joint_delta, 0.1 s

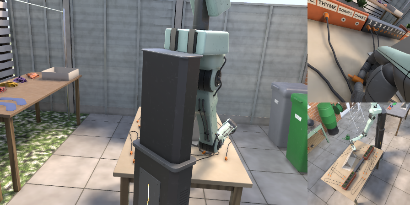R joints -18 21 72 37 -92 -75, 519 276 -1, -12 -2 -99, -12 99 0, 1, tips 22 41 128, 24 69 130, 8 52 83, -13 49 74. Torso joints 693. Base. Camera -731 -655 803, 62 73 -30, 77 -63 5

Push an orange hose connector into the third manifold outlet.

R500499514500489508499t501507497i501493497m500500496r500501497 B500500500
